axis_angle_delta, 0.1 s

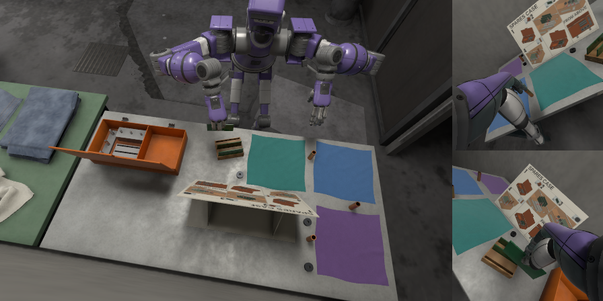R 558 -168 161, 0 0 -100, 97 26 0, 0, tips 16 42 124, 19 54 126, 5 52 124, -12 49 121. L 472 206 157, 0 0 -100, -100 0 0, 96, tips 15 12 123, 21 -106 124, 4 -106 125, -13 -107 122. Base. Camera 1086 -129 955, -46 -1 -89, -4 100 1

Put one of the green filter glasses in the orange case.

right position: 0.0 0.0 0.0; thumb: 0.3 3.1 -1.6; index: 0.1 -2.1 -1.0; middle: 0.0 -0.6 -0.3; ring: 0.0 -0.3 -0.1
left position: -0.1 0.3 0.0
base: 0.1 -0.1 0.0
